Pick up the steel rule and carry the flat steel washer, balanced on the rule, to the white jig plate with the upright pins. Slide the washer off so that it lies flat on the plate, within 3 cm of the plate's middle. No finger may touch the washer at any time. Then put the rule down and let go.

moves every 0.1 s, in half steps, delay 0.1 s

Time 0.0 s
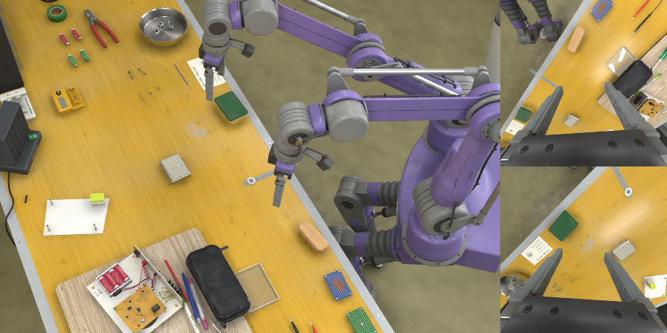C557 R500836527500600500468500405080e595806530 L540823442500600500468500405080e643762454

hold
L501502506
R502500503 L505506513
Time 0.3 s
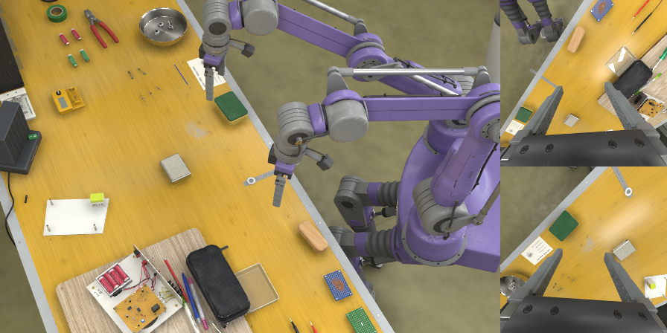C557 R500836527500600500468500405080e595806530 L540823442500600500468500405080e643762454

R504500507 L511514531499498503500
R506500510 L519524549499496505500
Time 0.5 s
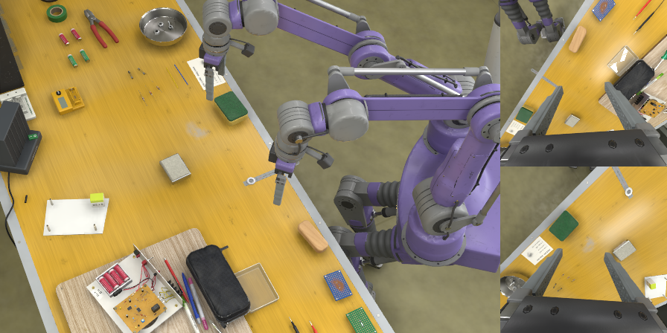C557 R500836528500600500469500405080e596804530 L540824444499600500468500405080e644762454

R507500512 L524534565499490510500
R509500516 L525540578500484516495
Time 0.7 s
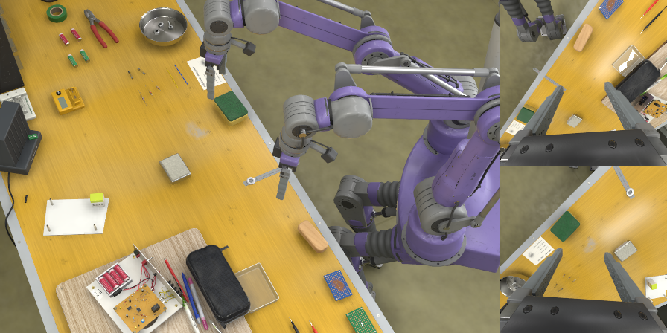C557 R501836529500600500469500405080e598800531 L543827450497600499470498404080e647762453

R511498519 L526544580499480522500
R513498522 L523544575499478526495
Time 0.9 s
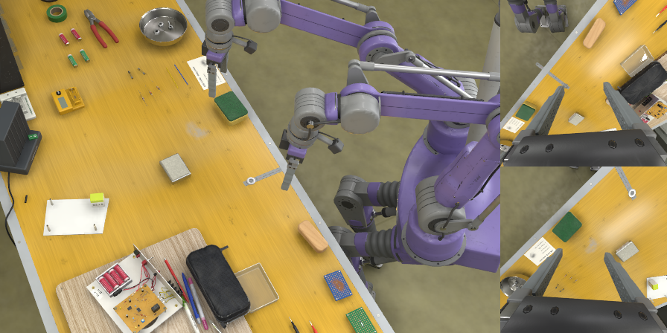C557 R502836531500600500469500405080e600797532 L546832459490599498477496403075e653763450

R513500522 L521540567500478528500
R514500524 L518538559499476526494
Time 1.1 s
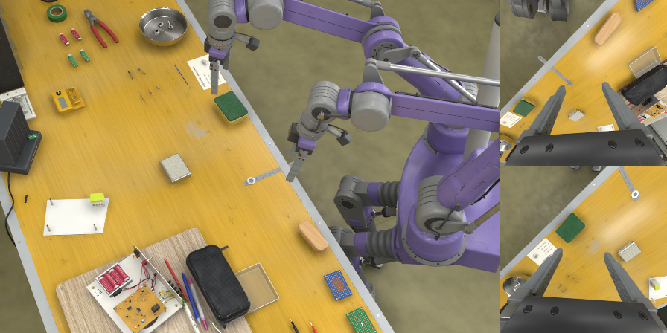C557 R503836533500600500469500405080e603794533 L548837467480598496486493401070e659764444

R515500526 L515536554499476526500
R515500526 L513536550499476526494
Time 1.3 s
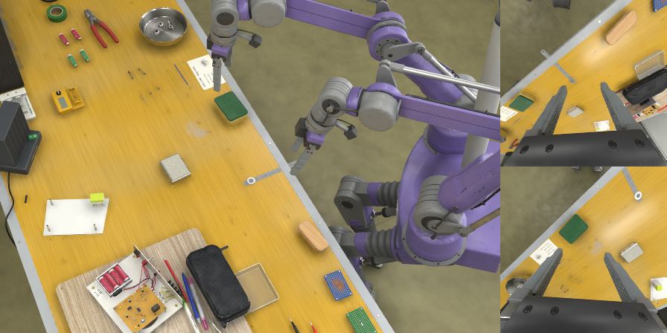C557 R505836536500600500469500405080e605791534 L550841473470595493496491400064e662765438

R515500526 L511536547500476528500
R515500526 L512534544500476528494
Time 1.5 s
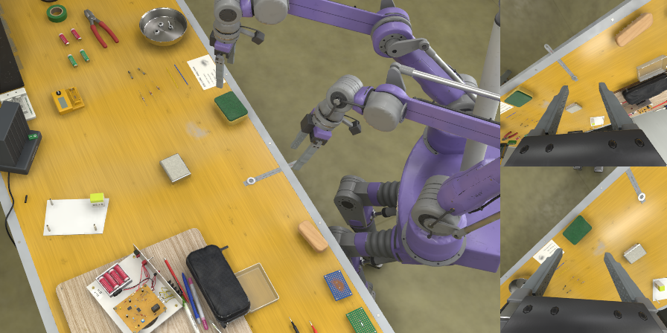C557 R507836539500600500469500405080e608789535 L551845479461592489505491401058e662766431

R513500527 L513536541499476526500
R513500527 L511536542499476526494
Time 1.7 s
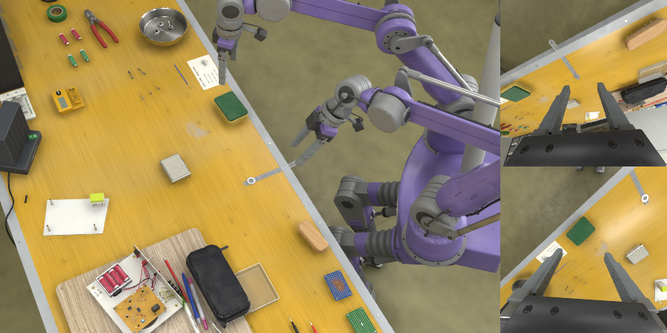C557 R508836542500600500468500405080e610787536 L553849483453587485515492402052e658766427

R514502524 L510540541499476526500
R514500524 L512544540499476526496
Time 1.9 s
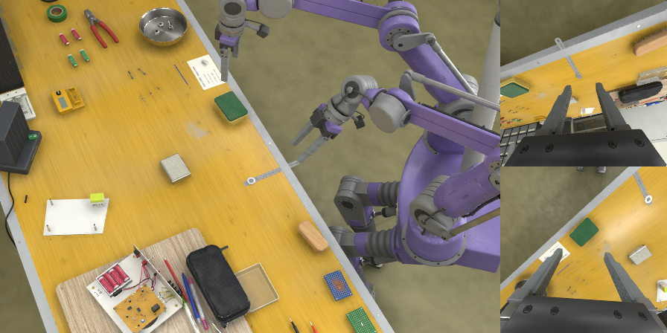C557 R510836545500600500469500405080e611785537 L554853488446582480525493403046e651765426

R513500522 L512546537500476523500
R511500519 L511550535499478522500
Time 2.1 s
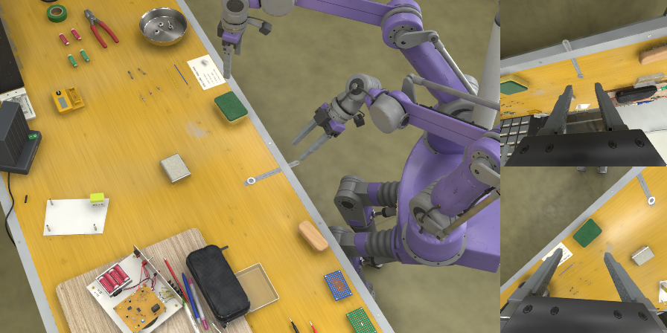C557 R511836547500600500469500405080e613784538 L555858492440576475534496406042e643764429

R509500516 L511556531499484519500
R506500515 L511560526500490512500
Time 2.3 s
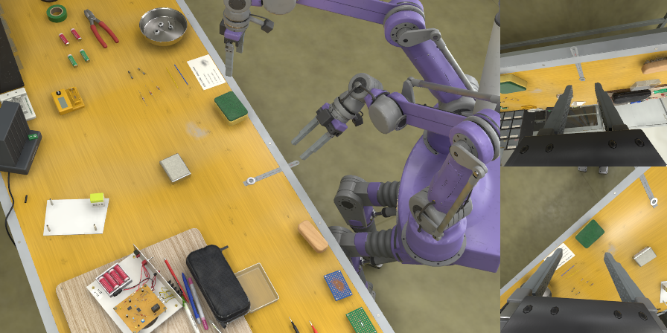C557 R512836549500600500469500405080e614783539 L556864496436571470541498409042e635763438

R506500510 L507554517500494504500
R504500507 L504538507
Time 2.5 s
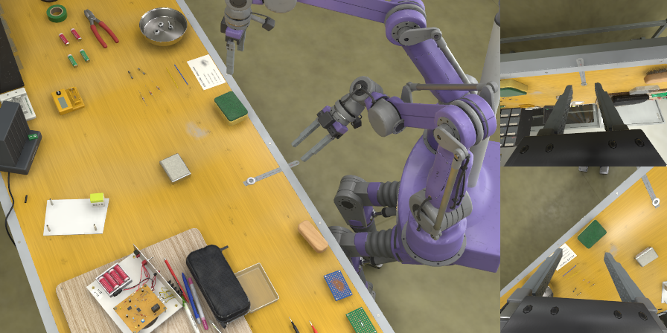C557 R513836551500600500469500405080e615782539 L558870499434568468544500410042e628763447

L501520502
hold
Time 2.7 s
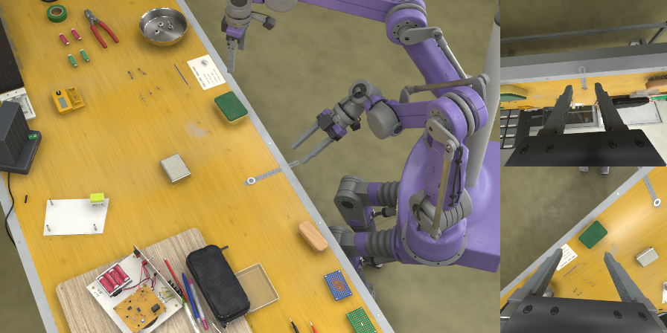C557 R513836551500600500469500405080e616782539 L558874499434568467545500411042e625764453

hold
L500500500
L497502499
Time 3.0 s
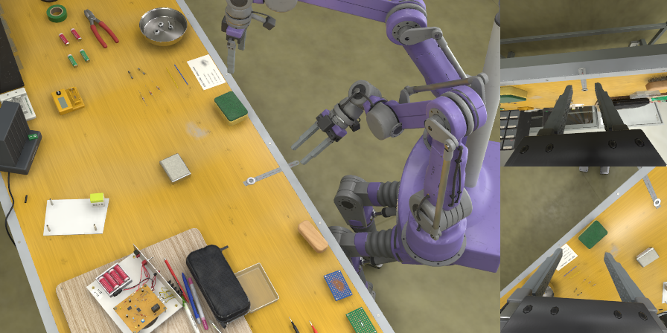C557 R514836551500600500469500405080e616782539 L558874499434568467545500411042e625764454

L492506498
L489514497
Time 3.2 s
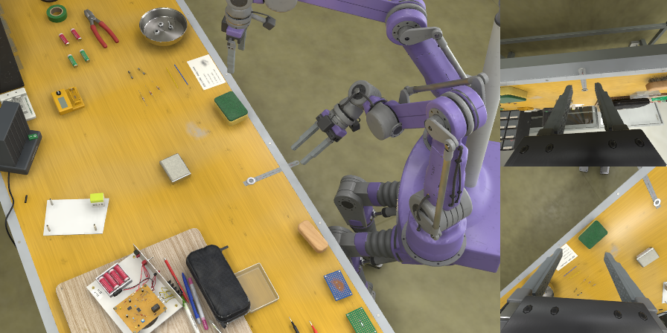C557 R514836551500600500469500405080e616782539 L558874499435568467545500411042e625764454

L491522496500500500490
L494532497
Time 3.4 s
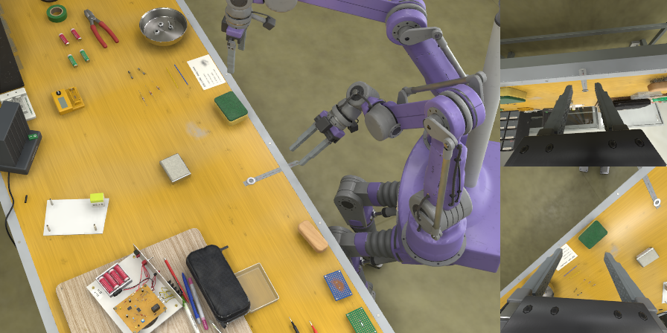C557 R513836551500600500469500405080e616782539 L556876499434568467545500411042e624764455

L496540498500500500488
L497538499
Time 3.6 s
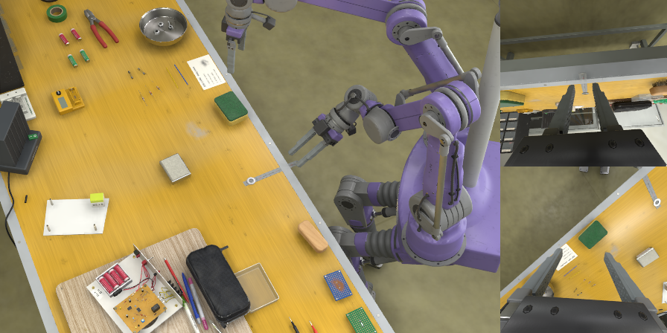C557 R514836551500600500469500405080e616782539 L556879498434568467545500411032e622765459

L498530501
L500520500
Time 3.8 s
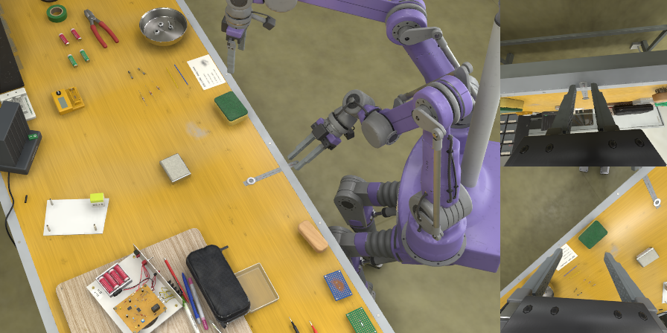C557 R513836551500600500469500405080e616782539 L555883498434568467545500411028e619767463

L502512499
L500506500
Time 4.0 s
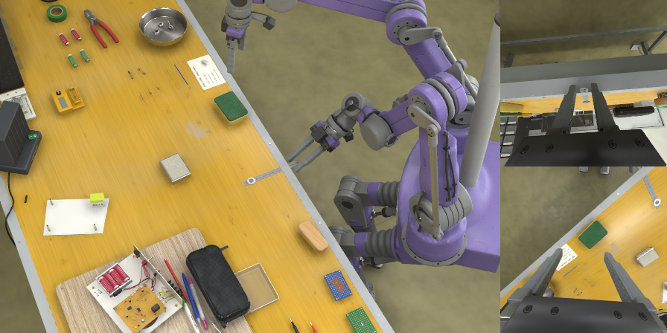C557 R513836551500600500469500405080e616782539 L555886498434568467545500411028e618768466

hold
hold
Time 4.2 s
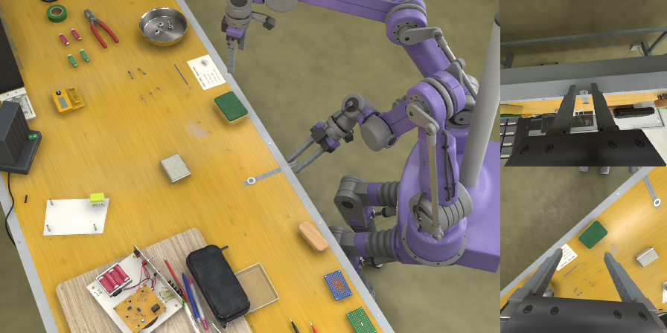C557 R513836551500600500469500405080e616782539 L555886498434568467545500411028e617768467

L500500500500500500493
hold
hold
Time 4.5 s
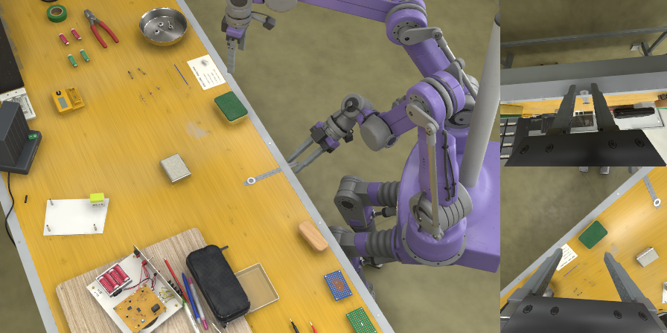C557 R513836551500600500469500405080e616782539 L555887498434568467545500411028e617768467

hold
L500500500500500500479
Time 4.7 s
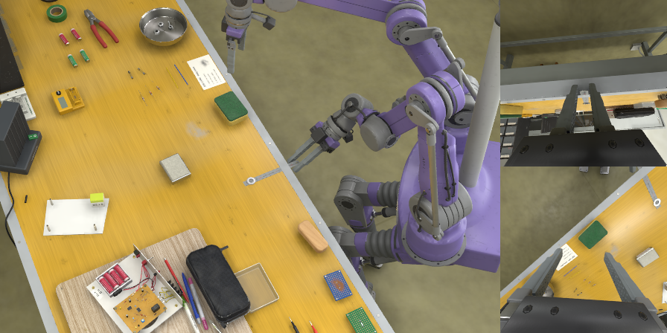C557 R513836551500600500469500405080e616782539 L555887498434568467545500411021e617768467

hold
hold
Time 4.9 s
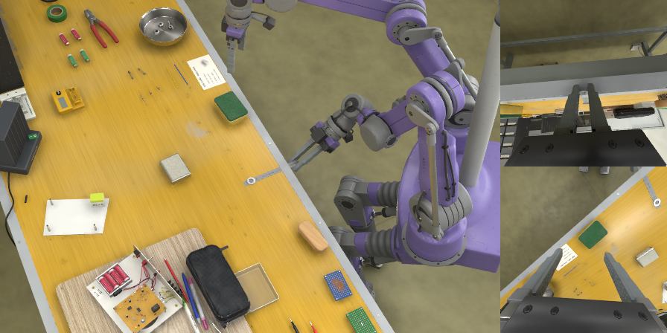C557 R513836551500600500469500405080e616782539 L555887498434568467545500411014e617768467

hold
hold
L500494500
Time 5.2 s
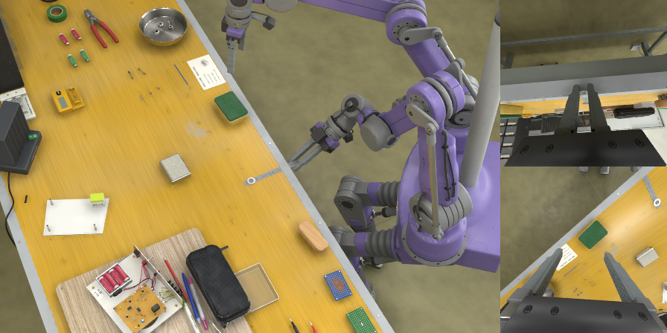C557 R513836551500600500469500405080e616782539 L555887498434568467545500411014e617768467

L500486500
L502474499
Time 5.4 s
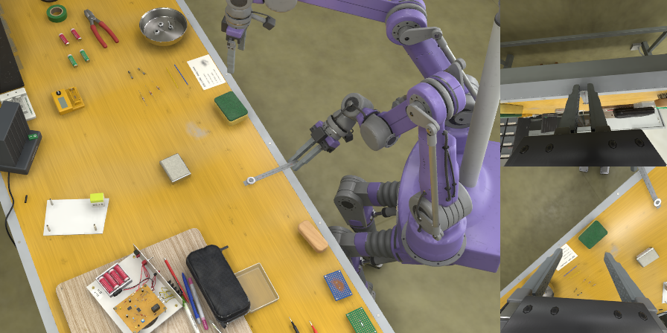C557 R513836551500600500469500405080e616782539 L555886498435568467545500411014e618768466

L502464499
L500460500
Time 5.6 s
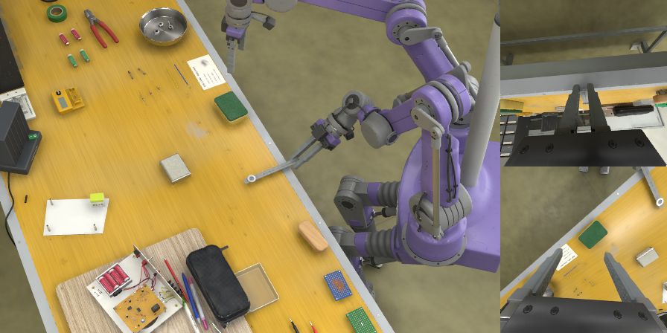C557 R513836551500600500469500405080e616782539 L555882498435568467545500411014e619767463

L498462501
L500470500
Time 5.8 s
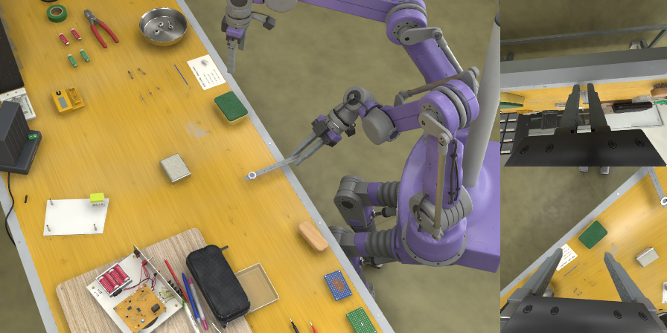C557 R514836551500600500469500405080e616782539 L555878498435568467545500411014e622765458

L500482500
L500492500
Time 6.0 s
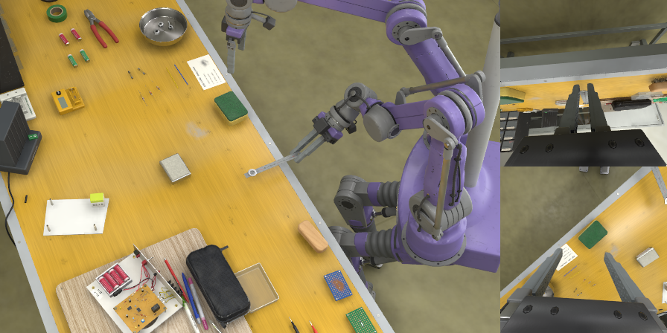C557 R513836551500600500469500405080e616782539 L555875498435568467545500411014e624764455

hold
hold
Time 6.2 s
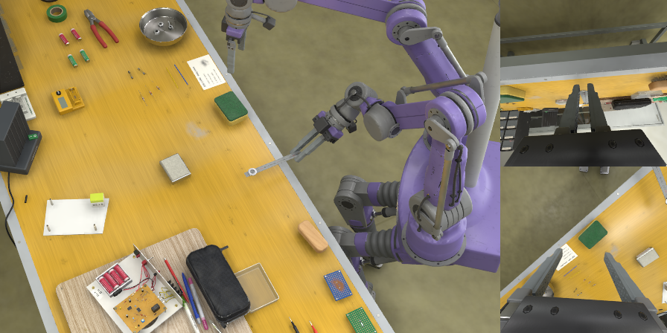C557 R513836551500600500469500405080e616782539 L555875498434568467545500411014e625764454

L494498497
L489496493
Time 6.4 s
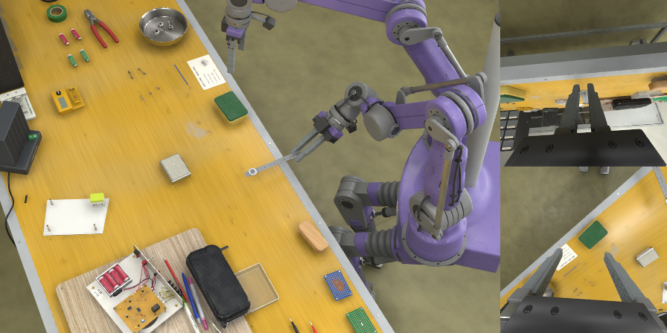C557 R513836551500600500469500405080e616782539 L555875498434568467545500411014e625764454

L484494489
L481494488500498500500
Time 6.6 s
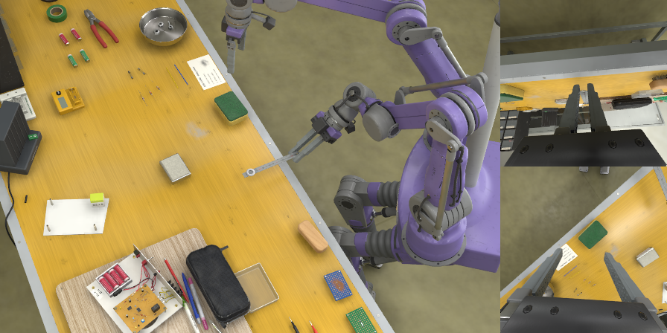C557 R513836551500600500469500405080e616782539 L554874497435568467545500410014e625764453

L479494487
L479494487
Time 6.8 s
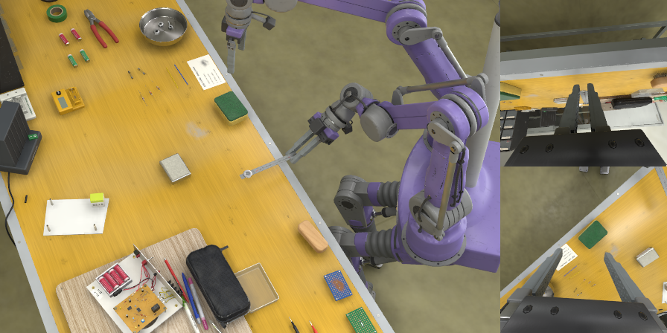C557 R514836551500600500469500405080e616782539 L551873496435568467545500411014e626764453

L481494488
L481494488
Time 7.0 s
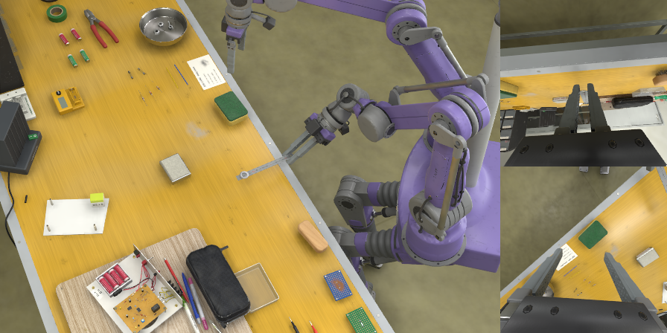C557 R513836551500600500469500405080e616782539 L549873494435568467545500411014e626764452

L481496488500498500500
L481496488
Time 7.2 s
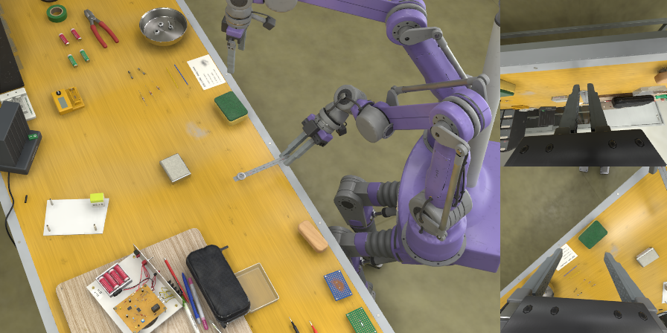C557 R514836551500600500469500405080e616782539 L547872493435568467546500411014e627763451

L481496491
L481496491
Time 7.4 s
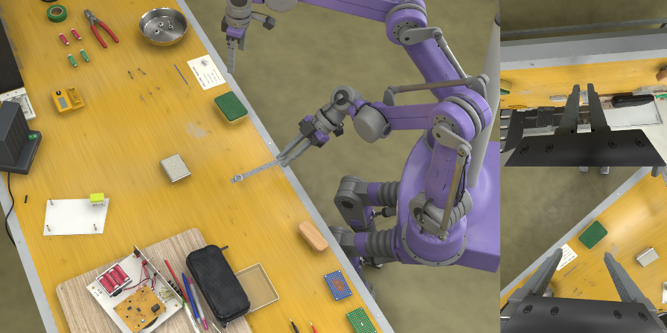C557 R513836551500600500469500405080e616782539 L545872492435568466546500411014e627763451

L481496488
L481496488
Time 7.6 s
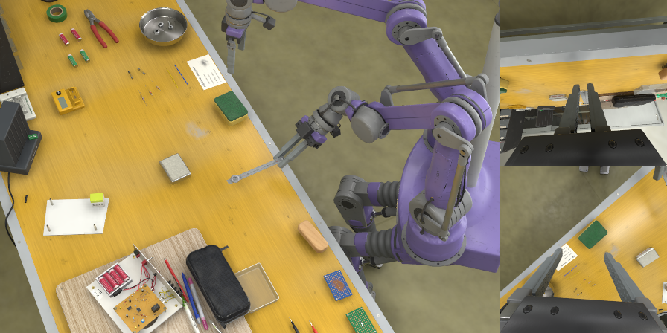C557 R513836551500600500469500405080e616782539 L543871491435568466546500411014e627763451

L482496490
L482496490
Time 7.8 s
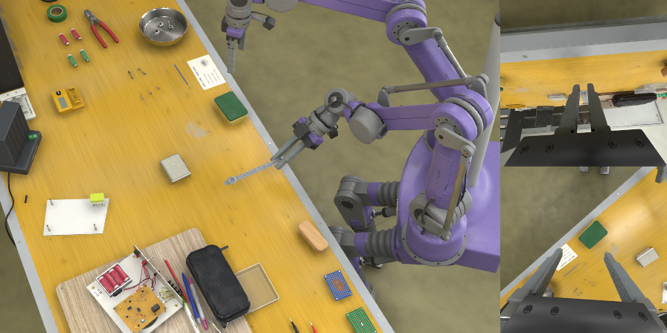C557 R513836551500600500469500405080e616782539 L541871489435568466546500411014e627763451

L481498491
L481498491
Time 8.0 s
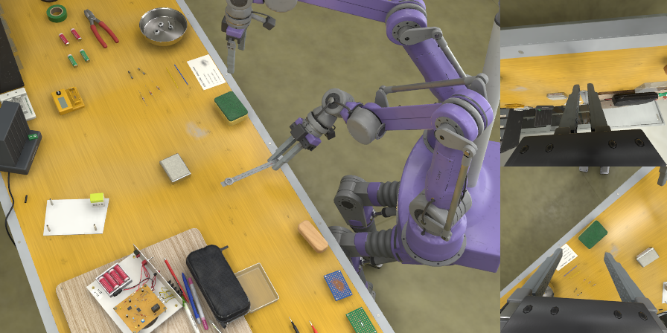C557 R513836551500600500469500405080e616782539 L539870488435568466546500411014e627763450

L481496491
L482496490
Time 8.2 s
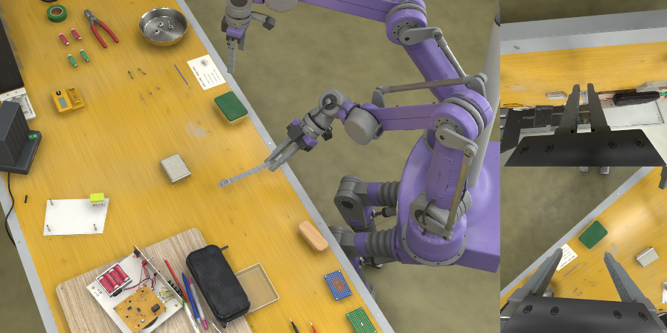C557 R513836551500600500469500405080e616782539 L537870487435568466546500411014e627763451

L482498490
L480498489
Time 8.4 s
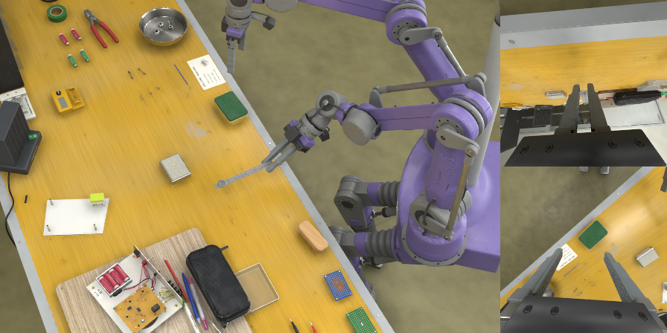C557 R513836551500600500469500405080e616782539 L535870486435568466546500411014e627763451

L481498491
L481498491
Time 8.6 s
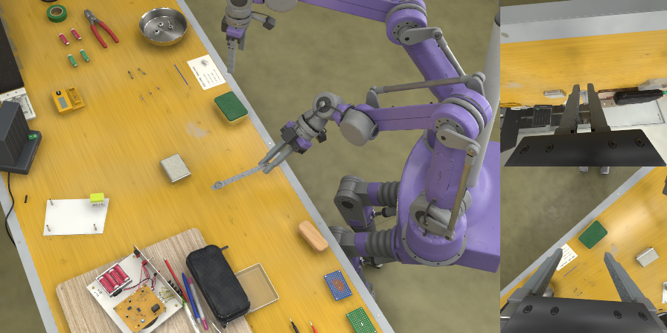C557 R513836551500600500469500405080e616782539 L532870485435568466546500411014e627763451

L481498491
L481498491
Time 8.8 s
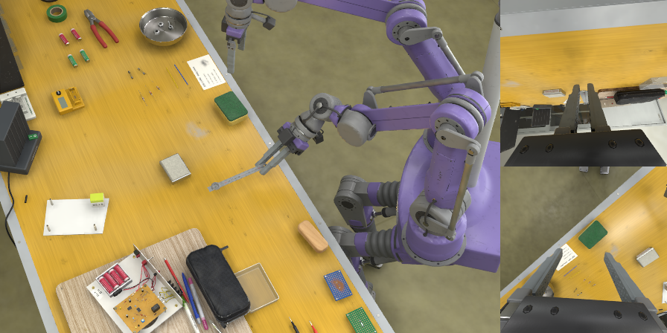C557 R513836551500600500469500405080e616782539 L530869484435568466546500411014e627763451

L482498492
L483498491
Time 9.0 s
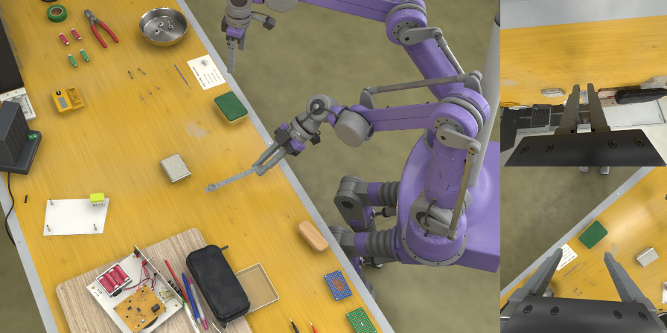C557 R513836551500600500469500405080e616782539 L528869483435568466546500411014e626764452

L482498490
L481498491
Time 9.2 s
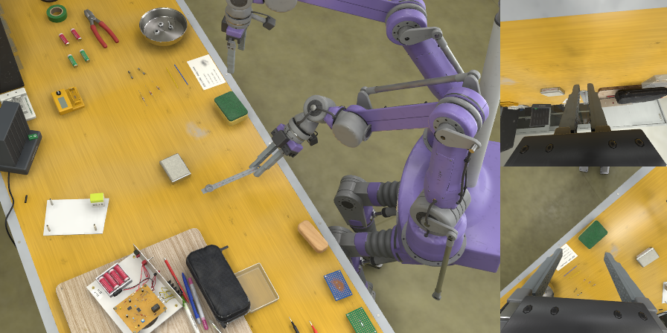C557 R513836551500600500469500405080e616782539 L526869482435568466546500411014e626764452

L481498491
L481498491
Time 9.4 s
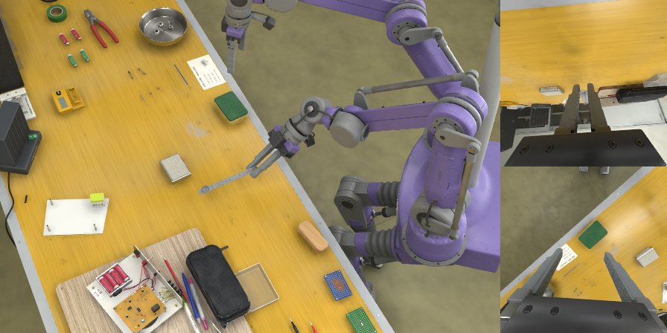C557 R513836551500600500469500405080e616782539 L524869481435568466546500411014e626764452

L482498492500502500500
L482500492
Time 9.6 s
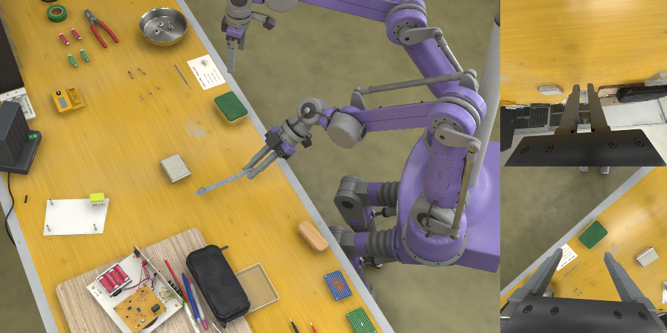C557 R513836551500600500469500405080e616782539 L522869480435568466546500411014e625764453

L481500491
L480498493
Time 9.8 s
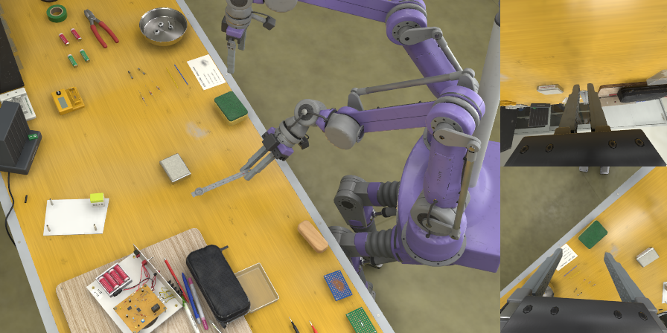C557 R514836551500600500469500405080e616782539 L520869479435568467546500411014e625764453

L480498493498502501500
L482498492
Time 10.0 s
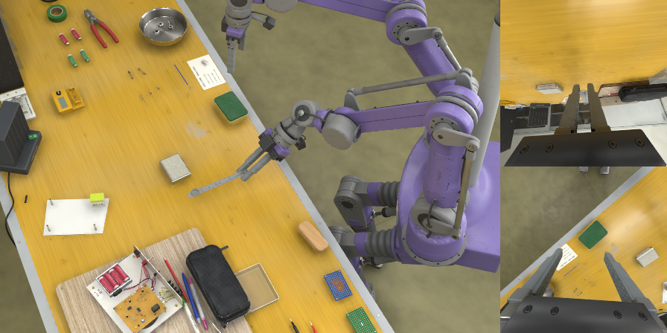C557 R513836551500600500469500405080e616782539 L517869478435568467545500411014e624764453

L482498492501502502500
L481500491
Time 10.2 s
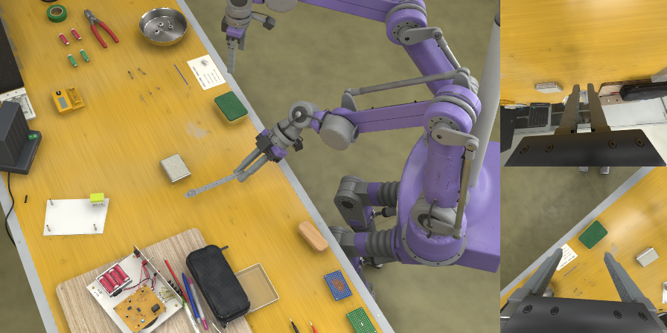C557 R513836551500600500469500405080e616782539 L515868477435568467545500411014e623764454

L481500491
L480500493500502500500
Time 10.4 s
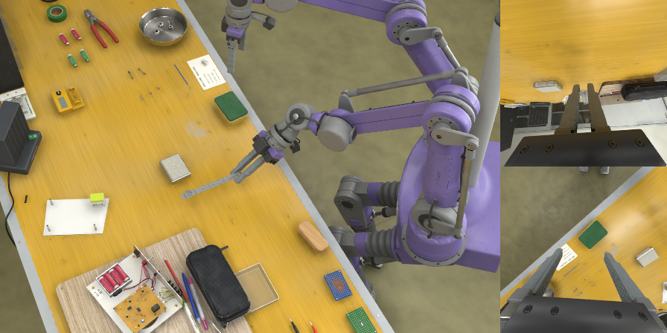C557 R514836551500600500469500405080e616782539 L513868476434568468544500410014e622765454

L480498493
L482498492
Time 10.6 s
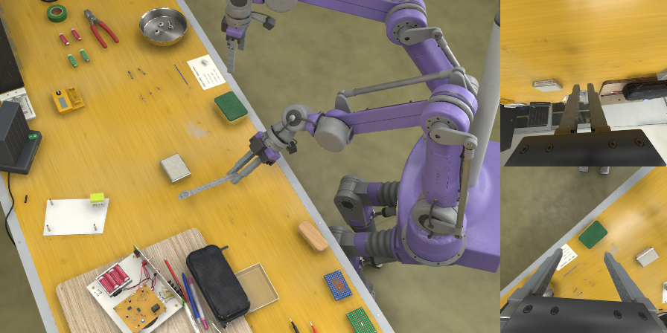C557 R513836551500600500469500405080e616782539 L511868475434568468543500410014e622765454

L482500492500502500500
L480500493
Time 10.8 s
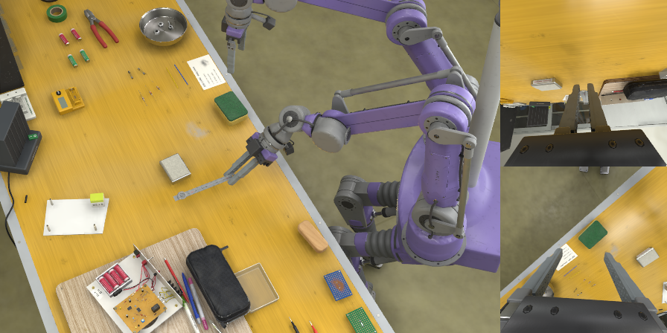C557 R513836551500600500469500405080e616782539 L509868474434568468543500410014e621765455

L483500494500502500500
L488500495
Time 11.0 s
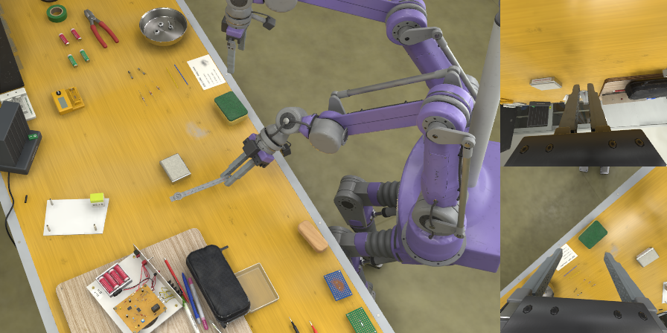C557 R513836551500600500469500405080e616782539 L507868474434568469543500410014e620765455

hold
hold
